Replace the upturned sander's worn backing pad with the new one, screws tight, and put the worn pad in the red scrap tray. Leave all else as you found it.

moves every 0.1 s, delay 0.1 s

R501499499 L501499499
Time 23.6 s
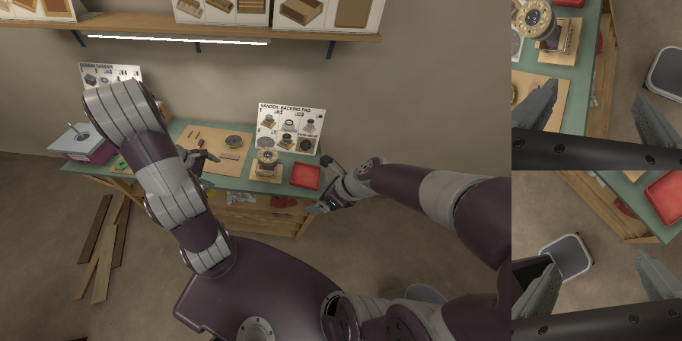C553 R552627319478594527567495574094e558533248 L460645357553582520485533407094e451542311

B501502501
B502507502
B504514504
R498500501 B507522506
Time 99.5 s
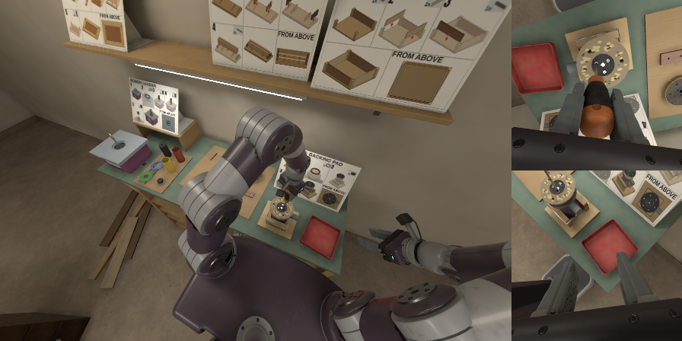C553 R597653297471582550586500550051e587544255 L536668343500600500428500570033e506555314

L499500499500444499500
L499500499500444499500
L499500500499444499500
L499500500499444499500
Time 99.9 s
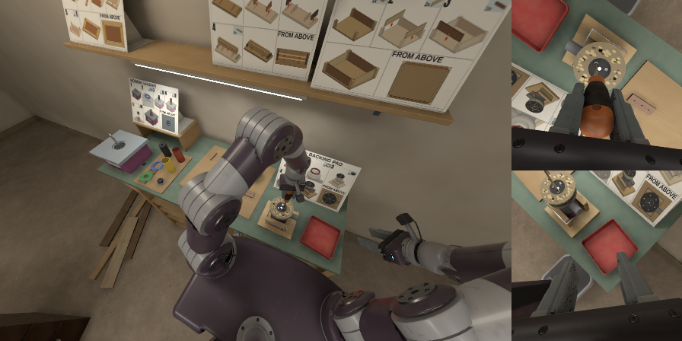C553 R597653297471582550586500550051e587544255 L536668343500600500400500496033e506555314

L499500499500444499500
L499500498500444499500
L499500499500448499500
L499500499500467499500
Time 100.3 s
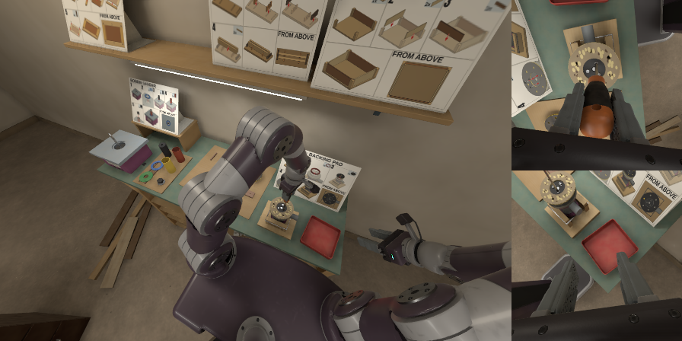C553 R597653297471582550586500550051e587544255 L536668343500600500434500424033e506555314

L499500499500488500500
L499500499500498500500
hold
L498499500500502499500
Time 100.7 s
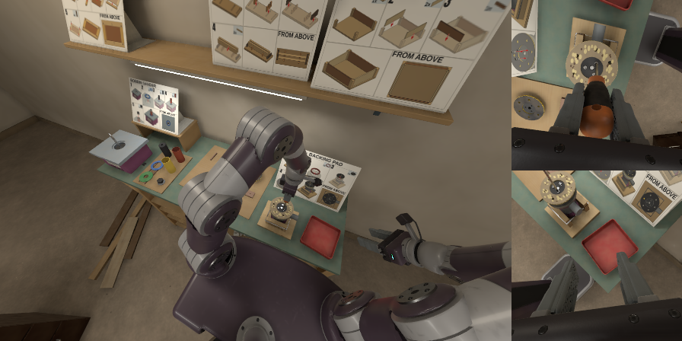C553 R597653297471582550586500550051e587544255 L536668343500600500460500409033e506555313

L498496499500508500500
L499493499500518500500
L499494499500535500500
L499497500500549500500
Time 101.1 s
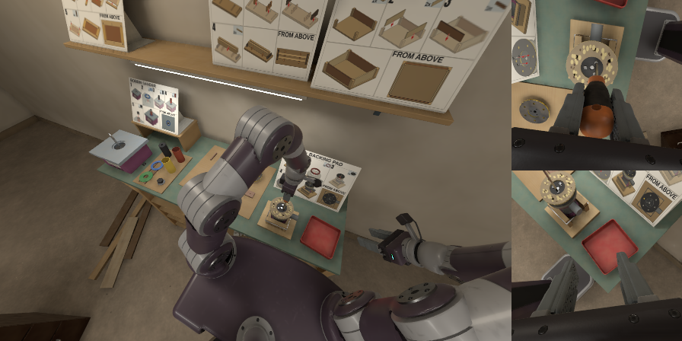C553 R597653297471582550586500550051e587544255 L536667343500600500449500414033e505554313

L498498500500556500500
L499499500500557500500
L498499499501557500500
L498499499501557501500
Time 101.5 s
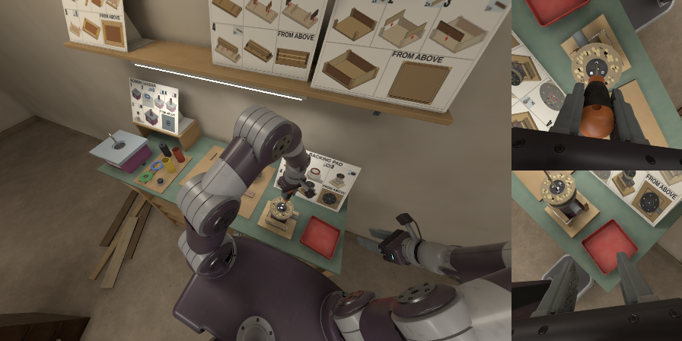C553 R597653297471582550586500550051e587544255 L536666343500600500404500473033e505554313

L499499499501557501500
L499499500500558501500
L499499500500558500500
L498499500500557500500
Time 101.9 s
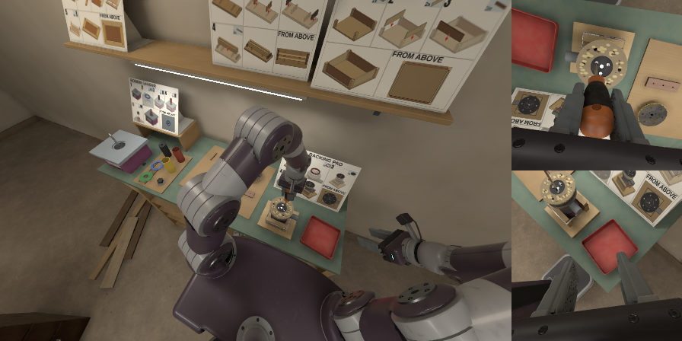C553 R597653297471582550586500550051e587544255 L536666343500600500416500553033e505554313

L498499499501557500500
L499499499501557500500
L499499499501557501500
L499499500500557501500
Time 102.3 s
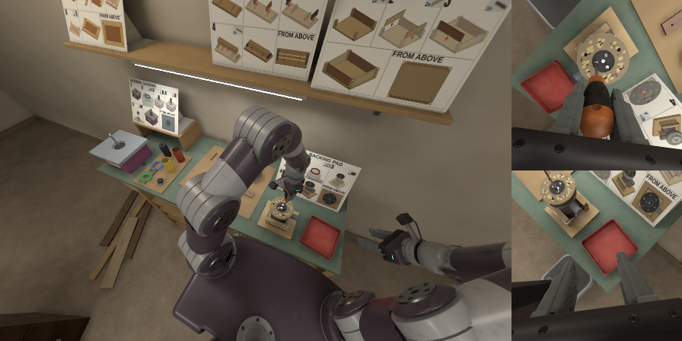C553 R597653297471582550586500550051e587544255 L536666343500600500483500598033e505554313

L499499500500557500500
L499499499500557500500
L499499499501558500500
L499499499501557500500
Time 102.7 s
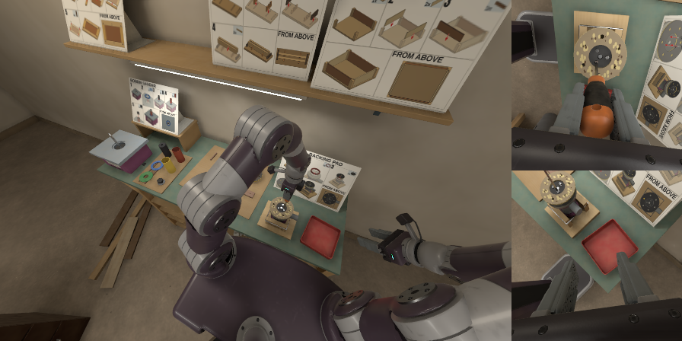C553 R597653297471582550586500550051e587544255 L536667343500600500561500579033e505554313

L499499499501557500500
L499499498501557500500
L499499499500557500500
L499499499500555500500
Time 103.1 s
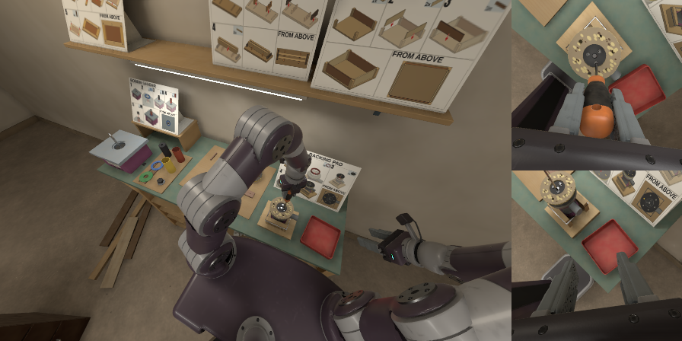C553 R597653297471582550586500550051e587544255 L537667343500600500600500509033e505554313

L499502499500542500500
L498505499500524500500
L498504499500491500500
L499501500500462499500
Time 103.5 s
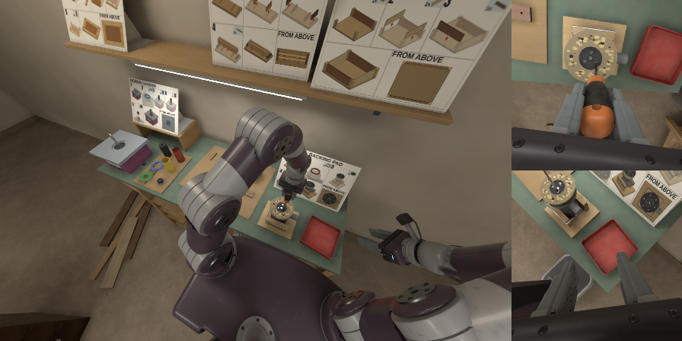C553 R597653297471582550586500550051e587544255 L537668343500600500587500450033e505555313

L499500499500447499500
L499500500500444499500
L499500500500444500500
L499500500499444499500
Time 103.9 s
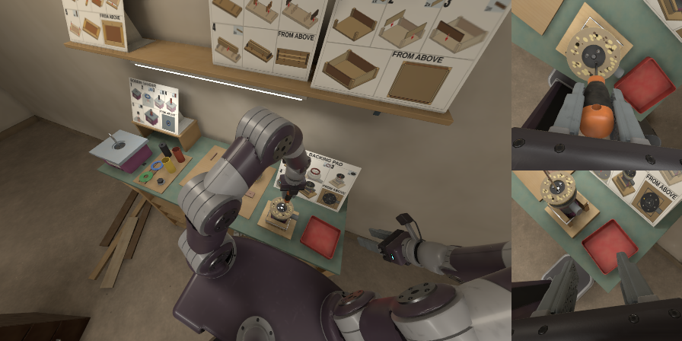C553 R597653297471582550586500550051e587544255 L537668343500600500599500514033e506555314

L499500500500444499500
L499500499500444499500
L499500499500445499500
L498500500499445499500
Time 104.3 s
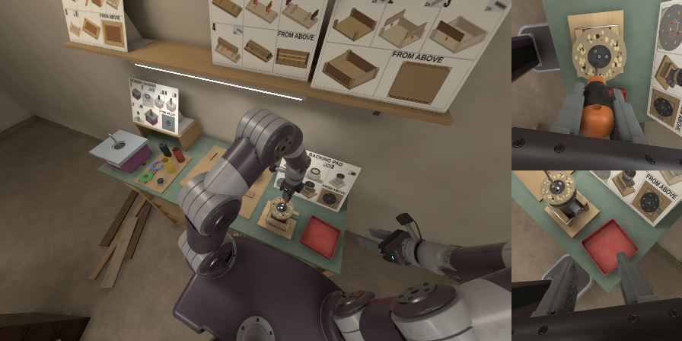C553 R597653297471582550586500550051e587544255 L536668343500600500558500582033e506555314

L498500500499445499500
L499500499499444499500
L499500499500444500500
L499500499500444499500
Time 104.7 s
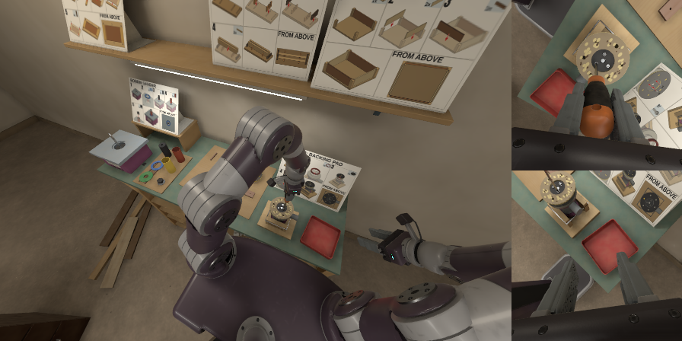C553 R597653297471582550586500550051e587544255 L536668343500600500481500598033e505555314

L499500499500444499500
L499500499500444499500
L499500499499444499500
L498500500499444499500
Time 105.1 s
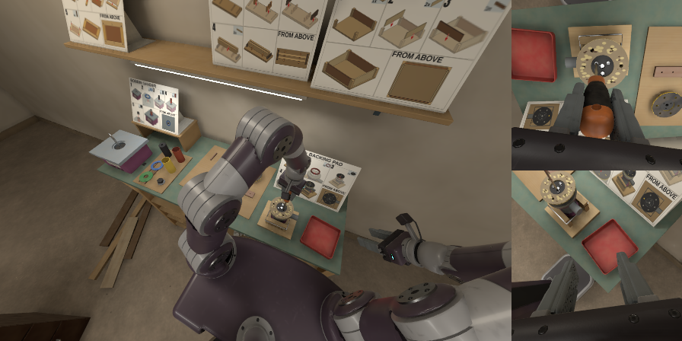C553 R597653297471582550586500550051e587544255 L536668343499600500415499553033e506555314

L499500499500444499500
L499500499500444499500
L499500499500445499500
L499500499500445499500
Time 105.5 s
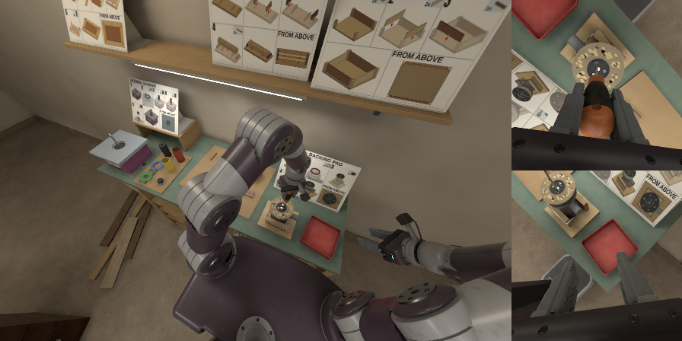C553 R597653297471582550586500550051e587544255 L536668343500600500403500475033e505555313

L499500499500444499500
L499500499500448499500
L499500499500466499500
hold
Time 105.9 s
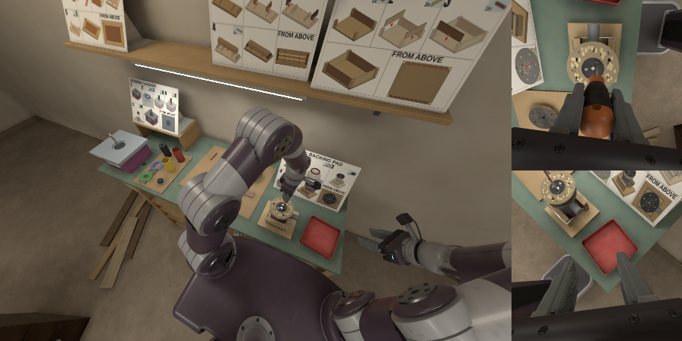C553 R597653297471582550586500550051e587544255 L536668343500600500450500413033e505555313

hold
hold
L499496500500508500500
L499493500500519500500
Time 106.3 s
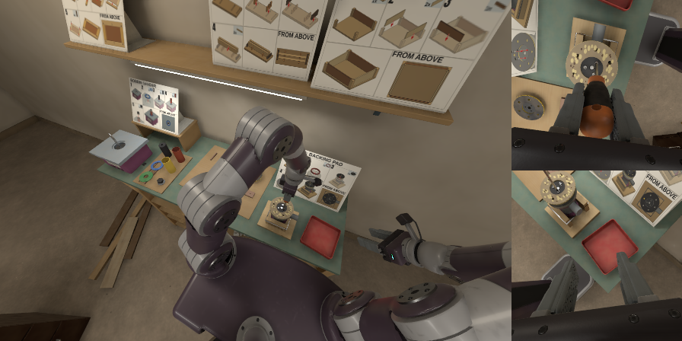C553 R597653297471582550586500550051e587544255 L536668343500600500459500409033e506555313

L499494499500535500500
L498497499500549500500
L498498499500556500500
L498499500500557500500
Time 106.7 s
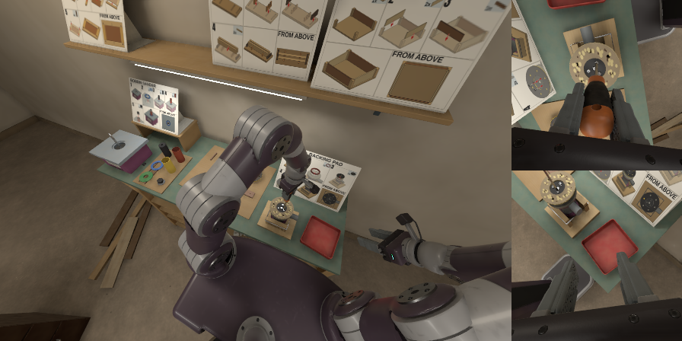C553 R597653297471582550586500550051e587544255 L536666343500600500417500445033e505554313

L498499500500557501500
L498499500501557501500
L499499499501557500500
L499499499500557500500
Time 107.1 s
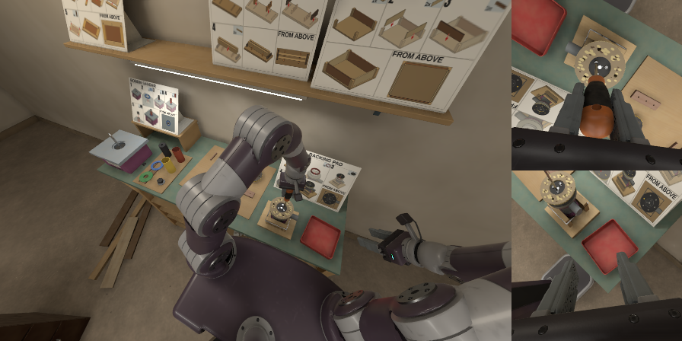C553 R597653297471582550586500550051e587544255 L536666343500600500403500524033e504554313

L499499500500557501500
L499499500501557501500
L499499499501557500500
L499499499500558500500
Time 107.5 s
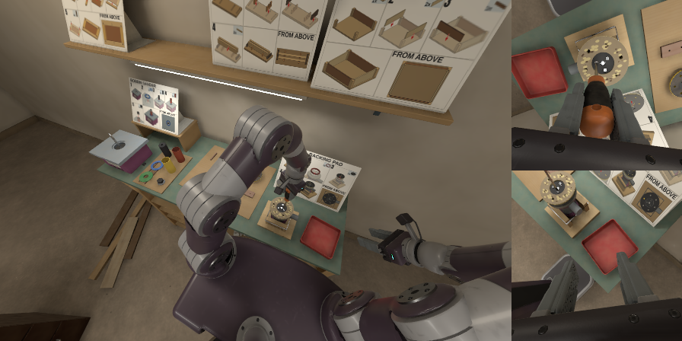C553 R597653297471582550586500550051e587544255 L536666343500600500453500588033e505554313

L499499500500557500500
L499499500501557500500
L499499499501557500500
L499499499501557501500
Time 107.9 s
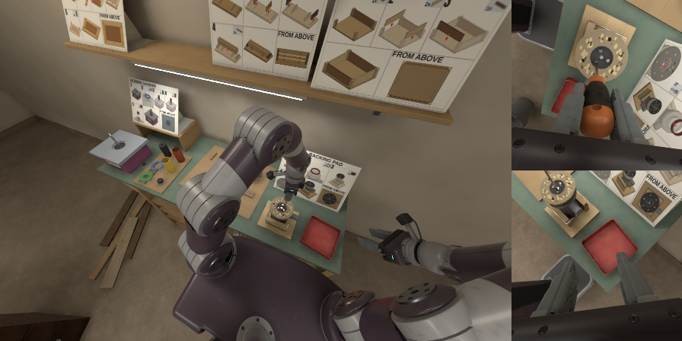C553 R597653297471582550586500550051e587544255 L536666344500600500534500594033e505554313

L499499499501557501500
L499499499500557500500
L499499499500558500500
L499499499501557500500
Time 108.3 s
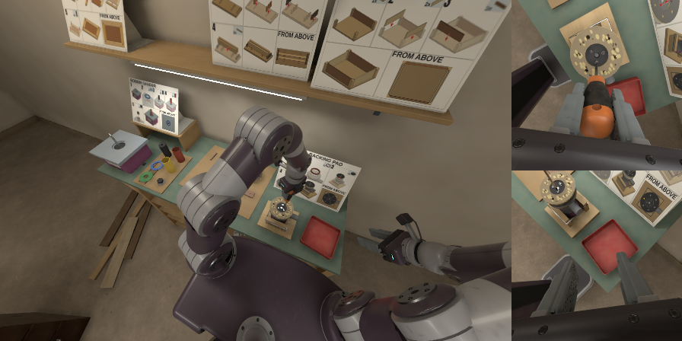C553 R597653297471582550586500550051e587544255 L537666343500600500592500539033e505554313

L499499498501557500500
L498499498500555500500
L498502499500543500500
L499505500500524500500
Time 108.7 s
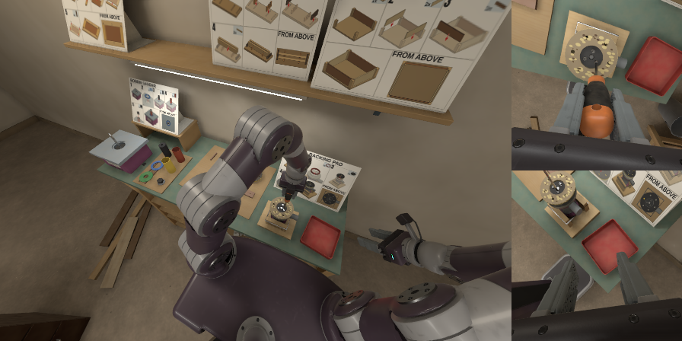C553 R597653297471582550586500550051e587544255 L537666343500600500592500461033e505554313

L499504500500491500500
L499501500500462499500
L499500499500447499500
L499500499500444499500
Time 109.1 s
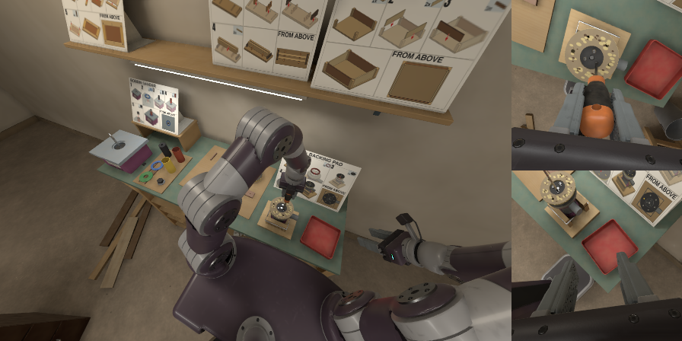C553 R597653297471582550586500550051e587544255 L536668343500600500599500483033e506555313

L499500500500444499500
L499500500499444499500
L499500500499444499500
L499500500500444499500
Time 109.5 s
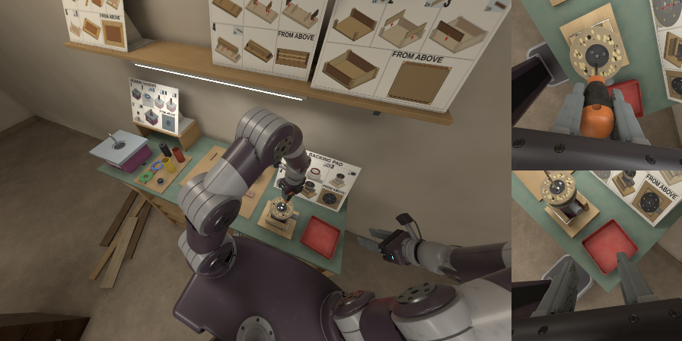C553 R597653297471582550586500550051e587544255 L537668344500600500580500560033e506555314

L498500499500445499500
L498500499500444499500
L499500500499444499500
L499500500499445499500
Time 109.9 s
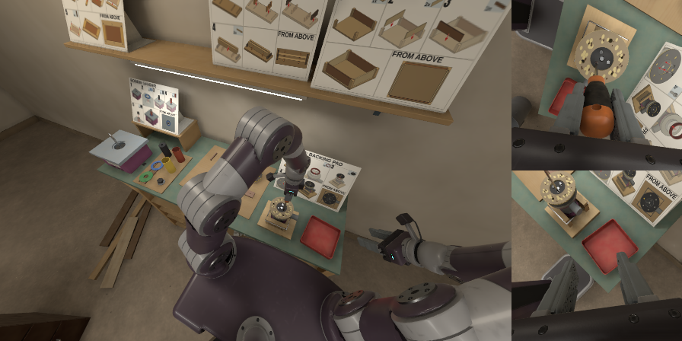C553 R597653297471582550586500550051e587544255 L536668344500600501511499599033e505555314

L499500499500444499500
L499500499500444499500
L499500499500444499500
L499500499499444499500
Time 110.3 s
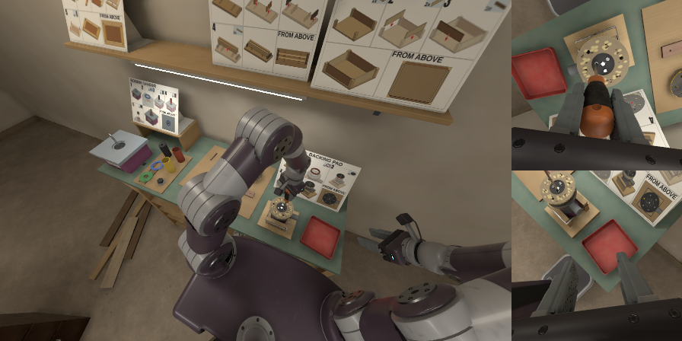C553 R597653297471582550586500550051e587544255 L536668343500600500436499577033e505555314

L499500499499444499500
L498500499500444499500
L498500499500444499500
L499500499500444499500
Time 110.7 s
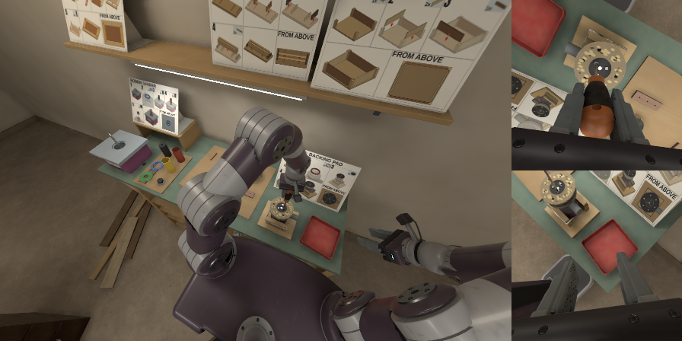C553 R597653297471582550586500550051e587544255 L536668343500600500400500505033e505555313

L499500499500444499500
L499500499500444499500
L499500500500445499500
L499500500499448499500
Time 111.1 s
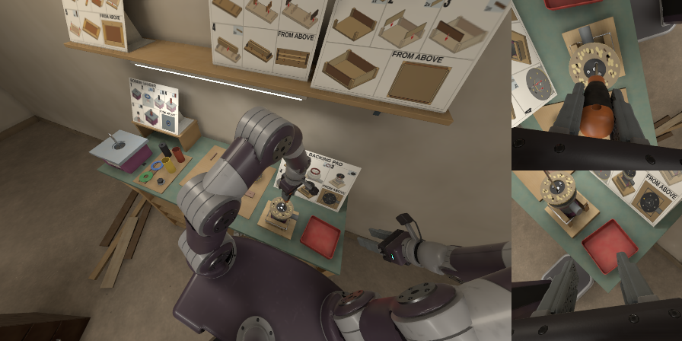C553 R597653297471582550586500550051e587544255 L536668343500600500427500431033e505555313

L499500499500467499500
L499500499500487500500
hold
hold
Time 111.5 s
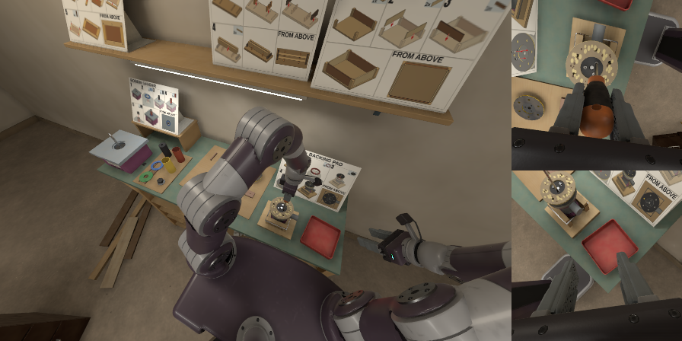C553 R597653297471582550586500550051e587544255 L536668343500600500460500408033e505555313

L498496499500508499500
L498493499500519499500
L499493499500535500500
L499497499501549501500
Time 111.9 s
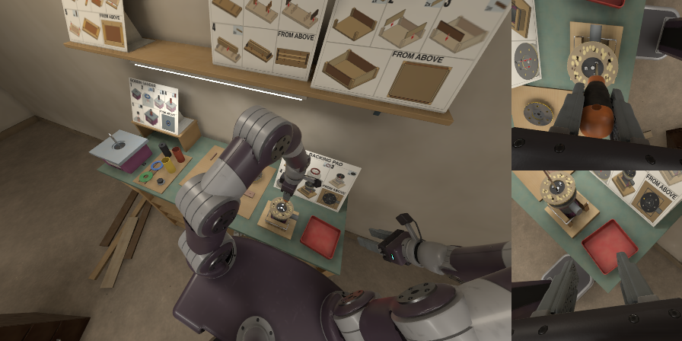C553 R597653297471582550586500550051e587544255 L536666343500600500444500417033e504554313

L499499499501556501500
L498499499500557500500
L498499500500557500500
L498499500500557500500
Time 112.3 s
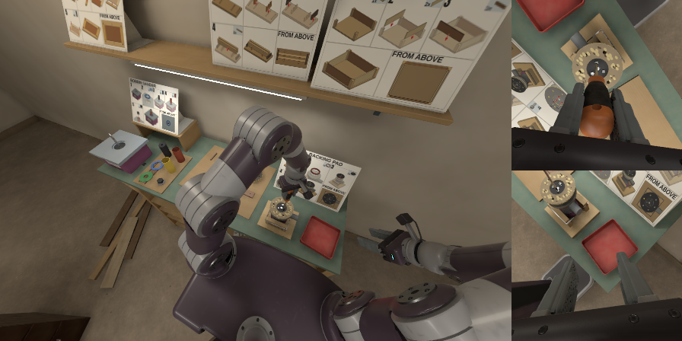C553 R597653297471582550586500550051e587544255 L536666343500600500401500483033e504554312

L498499500500557501500
L499499500501557501500
L499499500501558500500
L499499499500558500500
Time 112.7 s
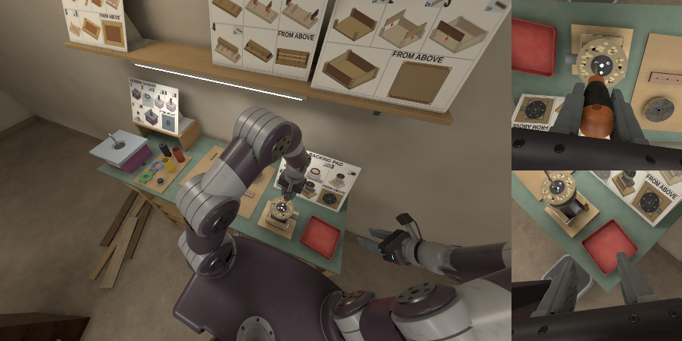C553 R597653297471582550586500550051e587544255 L536666343500600500421500561033e505554313

L499499499500557501500
L499499500501557501500
L499499500501557500500
L499499499500558500500
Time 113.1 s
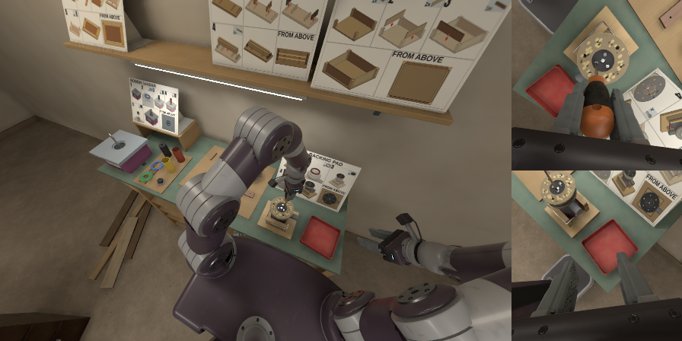C553 R597653297471582550586500550051e587544255 L536666343500600500492500600033e505554313

L499499499500558500500
L499499499501557500500
L499499499501557500500
L499499499501557500500
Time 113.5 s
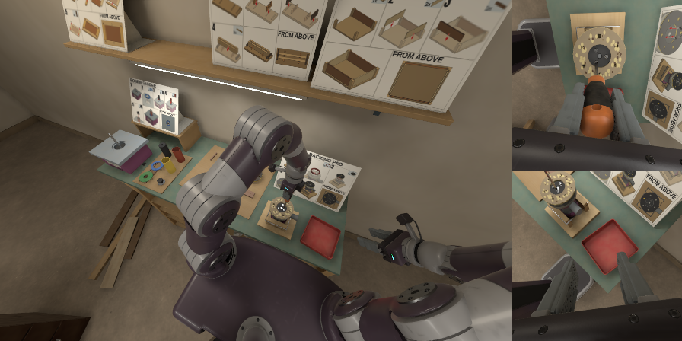C553 R597653297471582550586500550051e587544255 L536666343500600500569500573033e505554313

L499499499500557500500
L499499499500557500500
L499499499501557500500
L499499499501555500500
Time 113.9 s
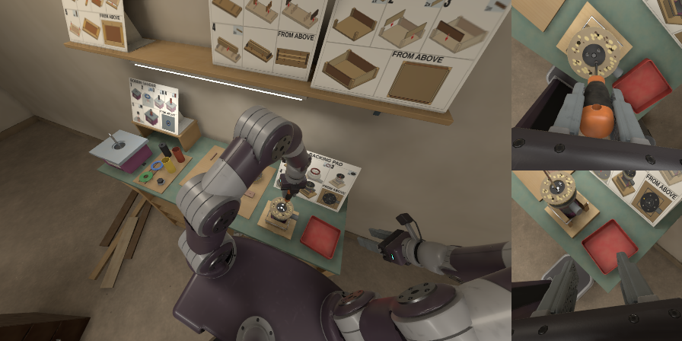C553 R597653297471582550586500550051e587544255 L537666343500600500600500498033e505554313

L498502498500543500500
L498505499500524500500
L499504500500491500500
L499501500500461500500
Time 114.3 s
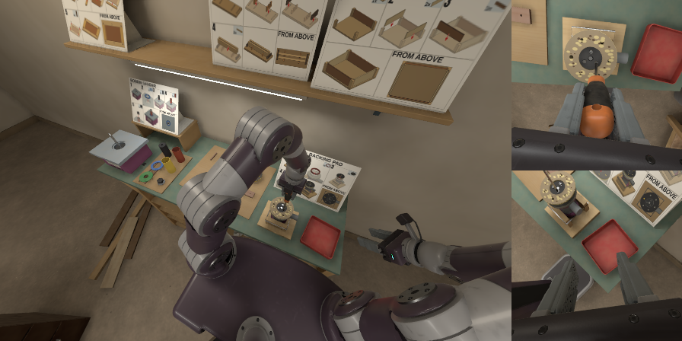C553 R597653297471582550586500550051e587544255 L536668343500600500587500451033e505555313

L499500500500447499500
L498500499500445499500
L499500499500444499500
L499500500500444499500
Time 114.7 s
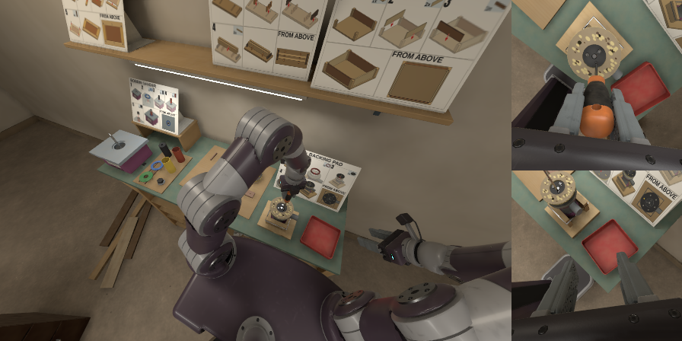C553 R597653297471582550586500550051e587544255 L536668343500600500597500523033e505555313

L499500500499444499500
L499500500499444499500
L499500500500444499500
L499500499500444499500
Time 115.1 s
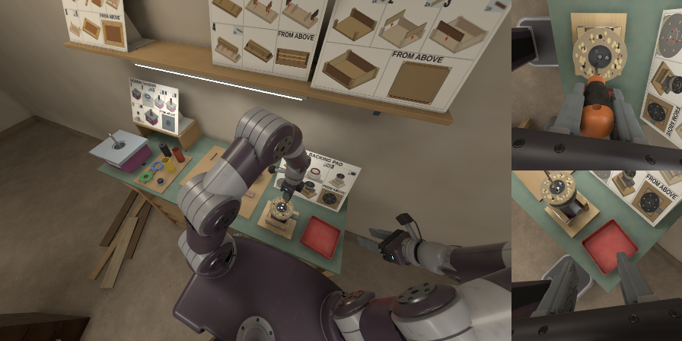C553 R597653297471582550586500550051e587544255 L536668344500600500550500587033e505555313

L498500499500444499500
L498500500500444499500
L499500500499444499500
L499500500499444499500
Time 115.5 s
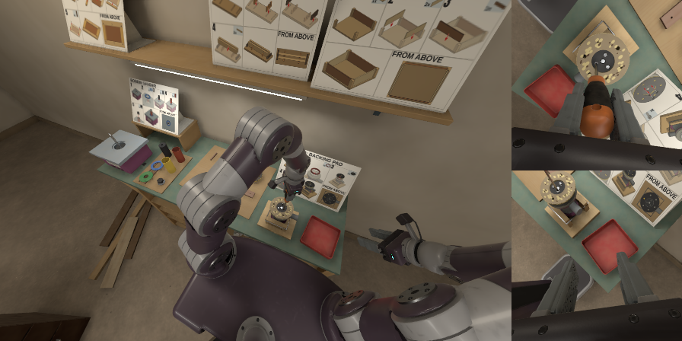C553 R597653297471582550586500550051e587544255 L536668344500600500471500596033e505555313

L499500499500444499500
L499500499500444499500
L499500499500444499500
L499500499500444499500
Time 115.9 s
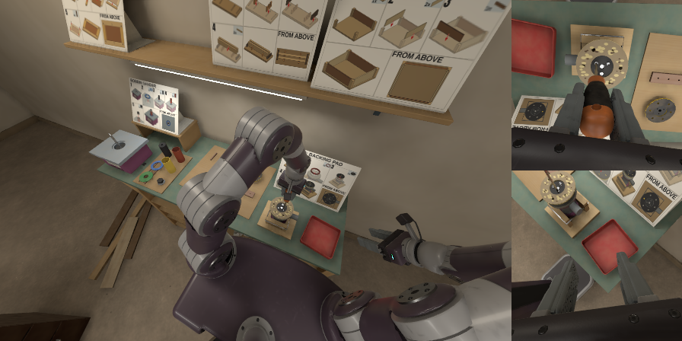C553 R597653297471582550586500550051e587544255 L536668343500600500410500544033e505555313

L499500499500445499500
L499500499500445499500
L498500499500444499500
L498500499500444499500
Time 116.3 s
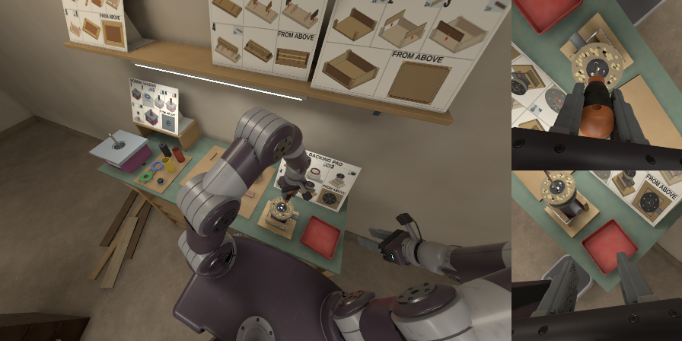C553 R597653297471582550586500550051e587544255 L536668343500600500406500466033e505555313

L499500499499444499500
L499500499499448499500
L499500499500466500500
L499500499500487500500
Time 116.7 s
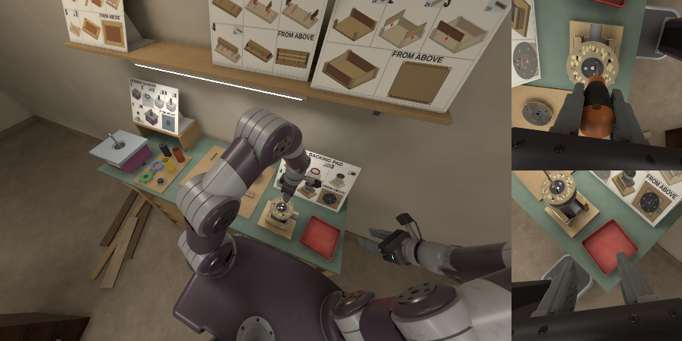C553 R597653297471582550586500550051e587544255 L536668343500600500455500411033e505555313

hold
hold
L498496499500508500500
L499493499500519500500
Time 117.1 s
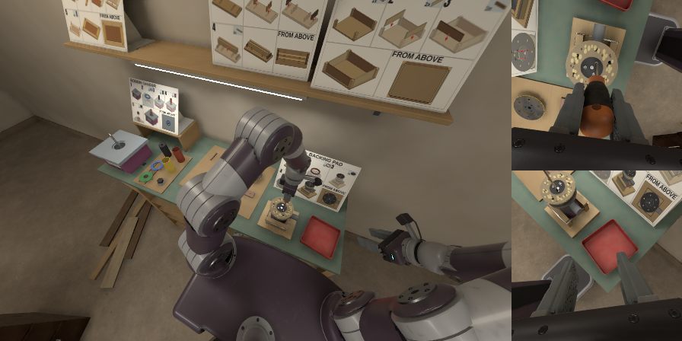C553 R597653297471582550586500550051e587544255 L536668343500600500459500409033e505555313

L499494499500535500500
L498497499500549500500
L498498500500556500500
L498499500500557501500
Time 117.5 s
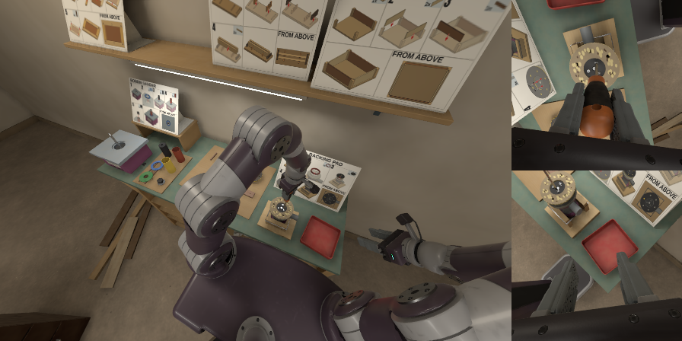C553 R597653297471582550586500550051e587544255 L536666343500600500416500445033e504554312

L498499500500557501500
L499499499500557500500
L499499500501557500500
L498499500501557500500
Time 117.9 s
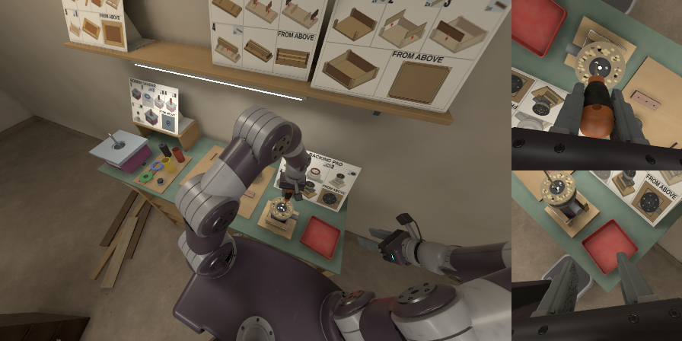C553 R597653297471582550586500550051e587544255 L536666343500600500403500525033e504554312

L498499499500557500500
L499499499500557501500
L499499500501557501500
L499499500501558500500
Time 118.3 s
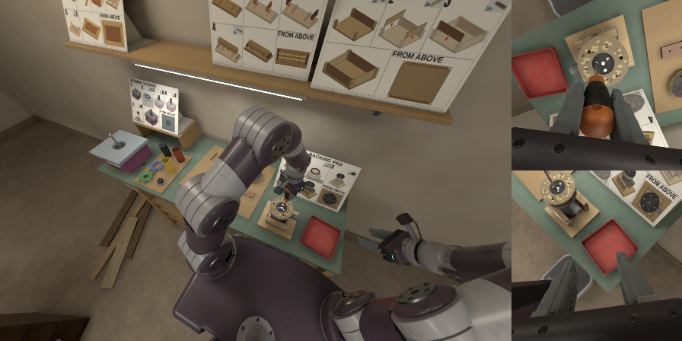C553 R597653297471582550586500550051e587544255 L536666343500600500453500588033e504554313

L499499500500558500500
L499499499500557500500
L499499499501557500500
L499499499501557500500
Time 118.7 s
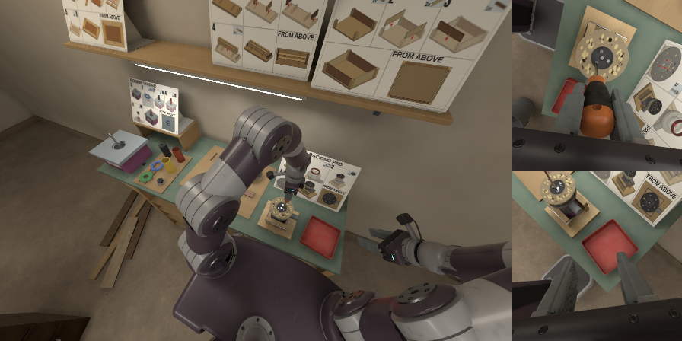C553 R597653297471582550586500550051e587544255 L536666343500600500533500594033e504554313

L499499499501557500500
L499499499501558500500
L499499499501558500500
L499499499500557501500
